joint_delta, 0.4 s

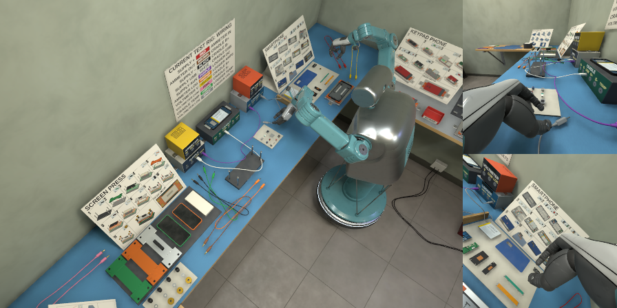R joints 150 72 -80 123 -84 100 -125, 470 -310 220, 0 4 -100, 100 -7 0, 11, tips 15 28 124, 15 65 125, 6 44 75. L joints 142 7 -123 100 -91 103 21, 606 157 53, 62 18 -77, 28 -96 0, 12, tips 15 -28 124, 15 -66 125, 6 -44 74. Torso joints 86. Base. Camera 243 1246 1474, 27 -46 -85, -86 -51 -1

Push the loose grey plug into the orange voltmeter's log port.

R498500499501499499500501t500499500i499500500m500500500 L480483478443498485483499t500499500i500500500m500500499 B500500500
